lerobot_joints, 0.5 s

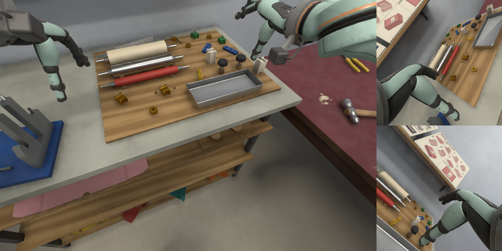R joints 104 78 -70 116 55 -51 82, 641 -135 209, 54 22 -81, 75 30 59, 81, tips 13 -10 103, 20 89 104, 5 90 105. L joints 127 88 -79 126 116 -96 98, 497 207 202, 0 0 -100, -100 0 0, 81, tips 13 10 103, 18 -89 104, 3 -89 105. Torso joints 120. Base. Head 0 34. Camera 237 0 393, 62 0 -79, 0 -100 0
{"right_j1.pos": 103.7, "right_j2.pos": 77.8, "right_j3.pos": -69.6, "right_j4.pos": 116.0, "right_j5.pos": 55.1, "right_j6.pos": -51.3, "right_j7.pos": 82.1, "right_grip.pos": 100, "right_thumb_x.pos": 12.7, "right_thumb_y.pos": -10.3, "right_thumb_z.pos": 103.3, "right_index_x.pos": 19.7, "right_index_y.pos": 89.0, "right_index_z.pos": 104.3, "right_middle_x.pos": 5.3, "right_middle_y.pos": 89.7, "right_middle_z.pos": 105.3, "left_j1.pos": 126.8, "left_j2.pos": 88.2, "left_j3.pos": -78.7, "left_j4.pos": 126.4, "left_j5.pos": 116.0, "left_j6.pos": -96.2, "left_j7.pos": 97.7, "left_grip.pos": 100, "left_thumb_x.pos": 12.7, "left_thumb_y.pos": 10.3, "left_thumb_z.pos": 103.3, "left_index_x.pos": 17.8, "left_index_y.pos": -89.0, "left_index_z.pos": 104.3, "left_middle_x.pos": 3.4, "left_middle_y.pos": -89.5, "left_middle_z.pos": 105.3, "t1.pos": 120.0, "forward.pos": 0.0, "left.pos": 0.0, "turn_left.pos": 0.0, "pan.pos": 0.0, "tilt.pos": 34.4}

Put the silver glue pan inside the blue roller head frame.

{"right_j1.pos": 93.1, "right_j2.pos": 75.3, "right_j3.pos": -68.3, "right_j4.pos": 117.4, "right_j5.pos": 41.2, "right_j6.pos": -50.1, "right_j7.pos": 88.3, "right_grip.pos": 72, "right_thumb_x.pos": 12.7, "right_thumb_y.pos": 2.5, "right_thumb_z.pos": 104.5, "right_index_x.pos": 19.7, "right_index_y.pos": 69.9, "right_index_z.pos": 105.4, "right_middle_x.pos": 5.3, "right_middle_y.pos": 73.2, "right_middle_z.pos": 105.3, "left_j1.pos": 126.8, "left_j2.pos": 88.2, "left_j3.pos": -78.7, "left_j4.pos": 126.4, "left_j5.pos": 116.0, "left_j6.pos": -96.2, "left_j7.pos": 97.7, "left_grip.pos": 100, "left_thumb_x.pos": 12.7, "left_thumb_y.pos": 10.3, "left_thumb_z.pos": 103.3, "left_index_x.pos": 17.8, "left_index_y.pos": -89.0, "left_index_z.pos": 104.3, "left_middle_x.pos": 3.4, "left_middle_y.pos": -89.5, "left_middle_z.pos": 105.3, "t1.pos": 119.9, "forward.pos": 0.1, "left.pos": 0.0, "turn_left.pos": 0.0, "pan.pos": 0.0, "tilt.pos": 34.4}
